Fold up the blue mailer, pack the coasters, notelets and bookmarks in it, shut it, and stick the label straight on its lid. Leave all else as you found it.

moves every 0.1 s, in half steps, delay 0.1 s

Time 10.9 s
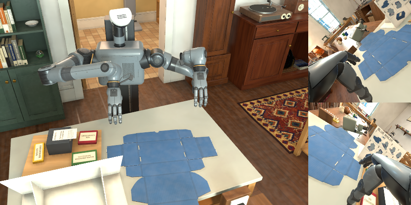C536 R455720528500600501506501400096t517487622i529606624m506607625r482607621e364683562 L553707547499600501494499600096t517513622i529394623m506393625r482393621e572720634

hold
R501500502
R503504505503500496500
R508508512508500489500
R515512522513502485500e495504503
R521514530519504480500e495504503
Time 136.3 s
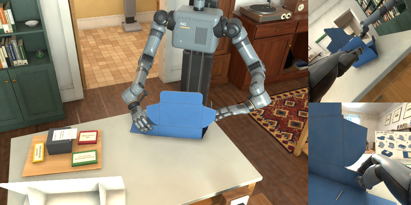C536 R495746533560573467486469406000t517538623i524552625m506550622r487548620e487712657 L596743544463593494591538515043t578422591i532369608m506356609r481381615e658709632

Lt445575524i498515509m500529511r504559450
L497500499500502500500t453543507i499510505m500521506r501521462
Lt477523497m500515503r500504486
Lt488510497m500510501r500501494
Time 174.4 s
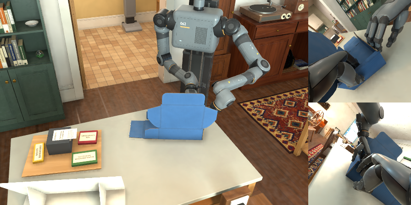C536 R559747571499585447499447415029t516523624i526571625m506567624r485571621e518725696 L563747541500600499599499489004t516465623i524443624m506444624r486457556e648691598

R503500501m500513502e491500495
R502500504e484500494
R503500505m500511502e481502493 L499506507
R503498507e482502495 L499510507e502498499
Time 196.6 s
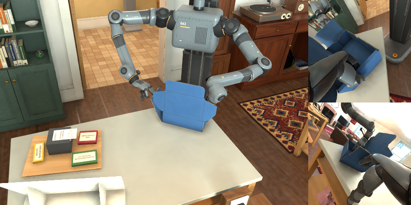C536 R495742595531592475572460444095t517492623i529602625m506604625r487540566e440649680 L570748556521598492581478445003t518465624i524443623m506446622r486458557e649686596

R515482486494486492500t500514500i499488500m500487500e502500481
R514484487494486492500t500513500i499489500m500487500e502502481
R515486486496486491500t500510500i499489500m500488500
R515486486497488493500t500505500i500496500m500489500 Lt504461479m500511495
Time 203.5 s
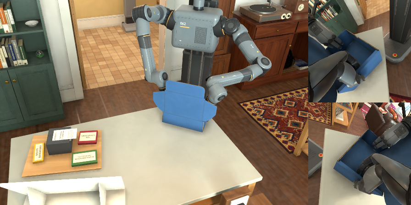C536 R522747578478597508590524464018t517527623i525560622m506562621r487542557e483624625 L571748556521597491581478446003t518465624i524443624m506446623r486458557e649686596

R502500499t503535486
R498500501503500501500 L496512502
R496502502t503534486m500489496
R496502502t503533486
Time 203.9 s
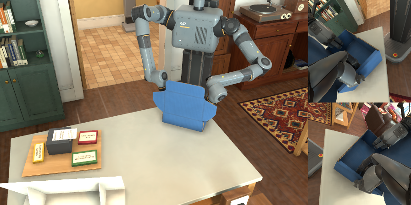C536 R522747578478597508590523464018t517528623i525561623m506563622r486543557e482624625 L570748556521597491581478446003t518465624i524443624m506446623r486458557e649686596

R495502503
R492502502
R494502501
R494502501
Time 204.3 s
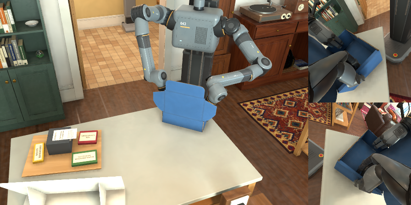C536 R521747578479597508591523464017t517529623i525562623m506563622r486543557e481624626 L570748556520598491581478446003t518465624i524443624m506446623r486458557e649686596

hold
R496502500
R497502499
Rt502530487i499488496m500486495
hold
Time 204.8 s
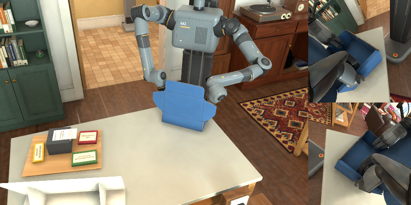C536 R521747578479597508591523464017t517530623i525562623m506564623r486543557e480624626 L570748556520598491581478445003t518465624i524443624m506446623r486458557e649686596

hold
R497500499
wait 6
R497500499
hold
R499498498
hold
hold
hold
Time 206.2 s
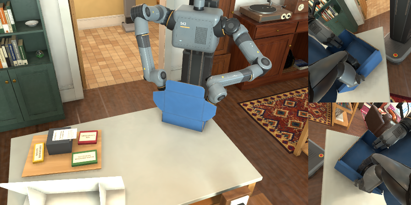C536 R521747578479597508591523464016t517530623i525562623m506563623r486543557e481624626 L570748556520598491581478445003t518465624i524443624m506446623r486458557e649686596

hold
hold
Rt501530487m500487495
R499498498
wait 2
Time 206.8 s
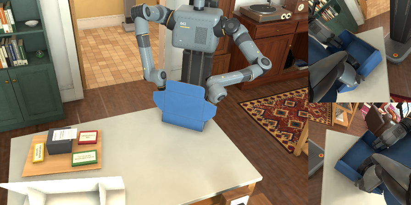C536 R521746578478597508590523464016t517530623i525562623m506563623r486543557e481623626 L570748556520598491581478445003t518465624i524443624m506446623r486458557e649686596

hold
hold
hold
R496500502497500488500
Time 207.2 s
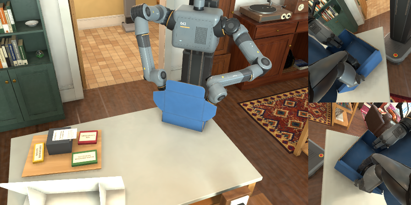C536 R521746578478597508590523464016t517530623i525562623m506563623r486543557e481623626 L570748556520598491581478446003t518465624i524443624m506446623r486458557e649686596

R492498502491500476500
R490496503490498469500t502533485i499484494m500483494
R491496500489498472500
R498496496494500483500t502528488i499484495m500486495 L501512502
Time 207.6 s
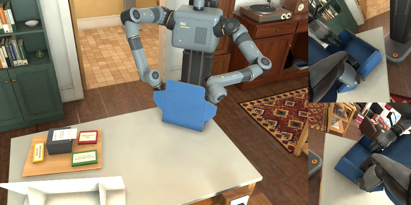C536 R519746579499600500593501463003t515537620i525557622m506557622r486543557e463634636 L570748556520598491581478446004t518465624i524443624m506446623r486458557e649686596

R503498496497500495500
R503498496t503527488m500487494
Ri499486494m500487493
Li499513495m500512494
hold
Rt504525489i499488495m500489494r500500499
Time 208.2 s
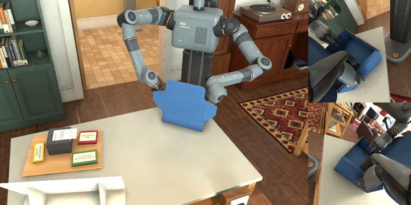C536 R519746579501600499593498463003t515537621i524557623m506557623r486543557e461635637 L570748556520598491581478446004t518465624i524443624m506446623r486458557e649686596

R503502496t502518493i500492497m500492496
R503506496t502514495i500494497m500494497
R501510497t501511497i500494498m500495498 Lt505459478
R501510497501500502500t501510497i500495498m500496498
R501512497t501508498i500496499m500497499
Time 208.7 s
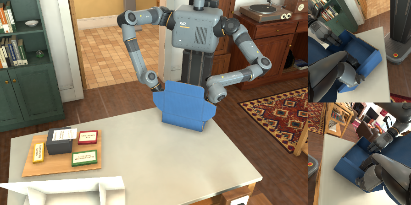C536 R519747579501600499593498463005t515536622i524557623m506557623r486542556e462636637 L570748556520598491581478446003t518465623i524443624m506446624r486458557e649686596

R501518497t501507498i500497499
R499520498t500506498m500498499
R499520498503500501500i500498499
R497520499m500499500
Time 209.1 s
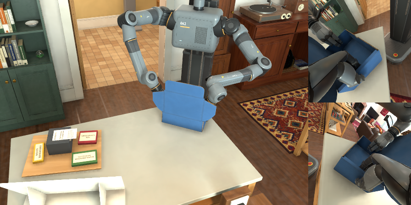C536 R519748579501600499593499463006t515534622i524556623m506556623r486543555e462637636 L570748556520598491581478446003t518464623i524443624m506446624r486458557e649686596

Rt501507499i500499500
Rt503508498
Rm500499499
Ri500499500
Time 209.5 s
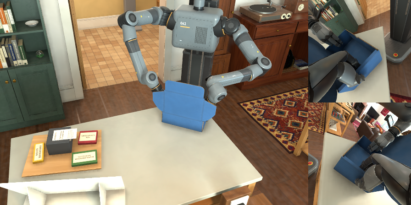C536 R519748579500600498593499464006t516534622i524557623m506557623r486543555e462637636 L570748556520598491581478446003t518464623i524443624m506446624r486458557e649686596

hold
Rt501506499m500499500 L503514501502500499500t504462480i499512495m500511494r500499499
Rt500502500i500499500r500500501 L506514499506500508500t503468485i499509497m500508496
Rt500499500i500501500m500501500 L508516498509500520500t502472488i500506498m500506497
Rt500499500 L511516499511502523500t502476490i500505499m500505498
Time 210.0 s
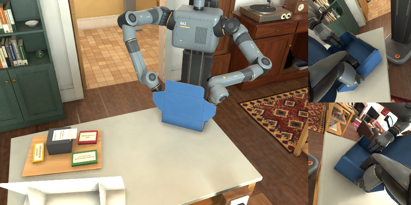C536 R520748579500600498593499464008t516532623i524557623m506557623r486543554e462637636 L570748556509599495583490445003t517463623i525441624m506445624r486457556e650687597

Rt500498500i500503500m500503500r500500501 L511518499511502523500t502479492m500504499
Rt500498500i500503500m500503500r500500501 L508518498507500514500t502482493i500505498
Rt500495500i501507501m500508501r500499502 Lt501484494m500505498
Rt501492500i501509501m500509501r500499505 Lt501486495i500507498m500505498
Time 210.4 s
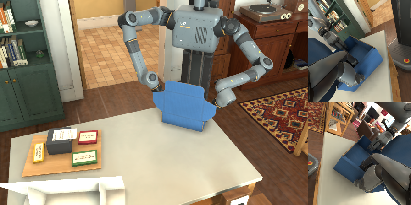C536 R520749578500600498593499464015t516530623i525561624m506561623r486543554e462637636 L571748556500600499583500444004t518462623i525439625m506444624r486457556e652688600

Ri501508501r500499509 L503518501504500498500
Rt501497501m500505501r500498515 Lt501487495
R496516502r500499515 Lm500504498
Ri500501500r500500513 Lt501487496
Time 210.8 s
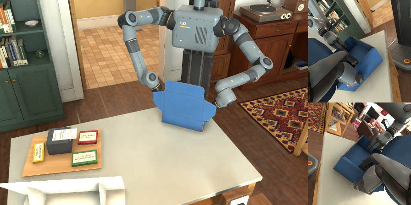C536 R519748578500600497593499463029t517524624i525569625m506569624r487540563e462637636 L571748556499600499583500444004t518463623i525440625m506444624r486457556e652688599

Ri500501500r500501512
L503518501t501487496i500506498m500504499
Rr500502511
Rr500503510 Lt501490497i500504499m500503499
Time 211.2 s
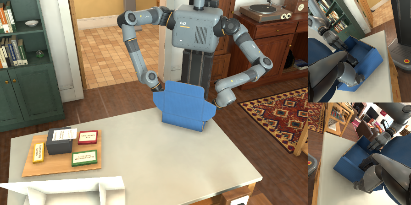C536 R519747579500600497593498463029t517524624i526569625m506569624r487538566e461637637 L571748556500600499583500444004t517463623i525440625m506444624r486457556e652688599

R500524500 L504518500t500497499i500501500m500501500
Rr500504510 Lt500501500i500499500m500499500
Lt500501500i500499500m500499500
Lt500501500i500498500m500498500
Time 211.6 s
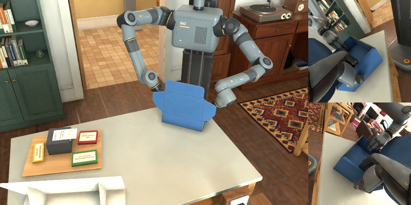C536 R519747579501600496593498463029t517524624i526569625m506569624r487539567e461637637 L571748556500600499583500444008t517465623i525439625m506443624r486457555e652688599

Rr500504509 Lt500502500i500497500m500497500
Lt500505500i501495500m500493500r500501502
Lt500511500i501492500m500490500r500501505
Li501494500m500491500r500501508
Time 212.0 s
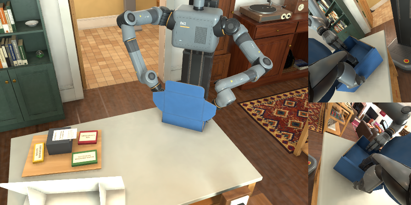C536 R519747579501600496593498463029t517524624i526569625m506569624r487539566e461637637 L571748556500600499583500444019t517470623i525434625m506436624r486457555e652688599

Lt500506500r501504511
Lr500502513
Rr500504508 L503518496r500501510
L504520498r500500511
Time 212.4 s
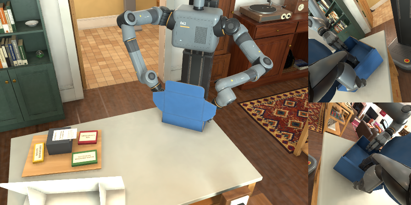C536 R519747579501600496593498463029t517524624i526569625m506569624r487540567e461637637 L571747556499600498583500444029t517476623i526430625m506431624r487461561e653688600

Lr500499511
Lr500499512
Lr500498512
L502524499r500497512
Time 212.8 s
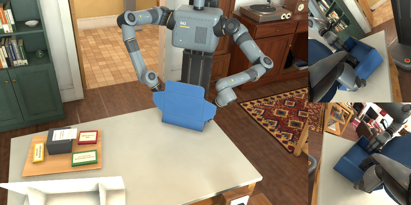C536 R519747579501600496593498463029t517524624i526569625m506569624r487540566e461637637 L571747556499600498583500444029t517476623i526430625m506431624r487462565e653688600

Lr500496511
Rr500503508 Lr500495511
hold
hold
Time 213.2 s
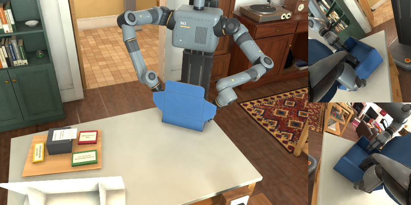C536 R519747579501600496593498463029t517524624i526569625m506569624r487540566e461637637 L571747555498600497583500445029t517476623i526430625m506431624r487461567e653688600

Lr500496509
Rr500502508
Lt500498500i500504499m500502500r500498504
L498520501t500495500i499506499m500504500r500499501
L498516501506500495500i499505500r500499501
L498512501505490496500t500496500i500504500m500504500r500500501
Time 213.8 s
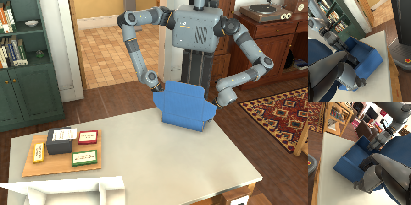C536 R519747578501600496593498463029t517524624i526569625m506569624r487540566e461637637 L571747556499600498583500445021t517473623i525435624m506434624r487460565e653688600

R500522500 L498510501503480496500t500497500i500504500m500504500
R498514501 L497510499504474498500t500497500i500505500m500504500
R501504502 L499510498504472498500t500496500m500504500e519496513
R503494501507498501500 L501510497502480499500t500496500i500504500m500504500
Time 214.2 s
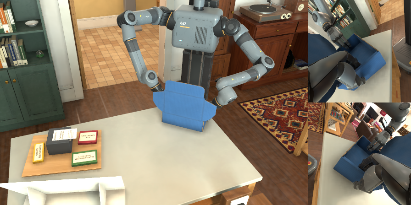C536 R519747579501600497593499463029t517524624i526569625m506569624r487541570e461636637 L570747556500600499592500460013t517469623i525440625m506439624r487460565e656688602

R502486499r500502505 Lt500496500i500505500m500504500
R501476497502500499500r500499502 L505510497t500501500i500505500m500504500
R500470500500500496500r500499496 L504510498i500505500m500504500
R496460502497500488500r500498493 Li500502500m500504500
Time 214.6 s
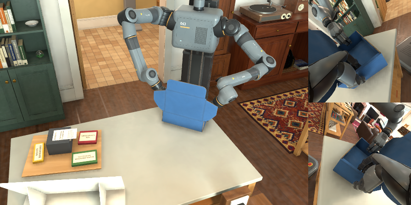C536 R519741579502600498593498463029t517524624i526569625m506569624r487541574e461632638 L571747556500600499593500463009t517469624i524444625m506443624r487460565e658688603

R496452500495500485500 Li500500499m500504501
R496448500494500483500r500499496 Lt500498500i500502500m500500499
R497452499494500483500 Lt501484495i499509497m500506496r500500501
R500472500497500488500 Lt503471489i499516494m500512493r500499498
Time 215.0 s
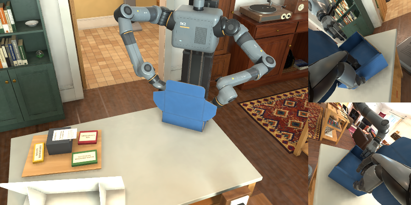C536 R519729579515599493592483463029t517524624i526569625m506569624r487540567e455630646 L570747556500600499593500463005t517468623i524446625m506446623r487460564e657688603

Lt505463482i498520490m500516491r500500497
Lr500500497
Lm500515492r500500497
hold
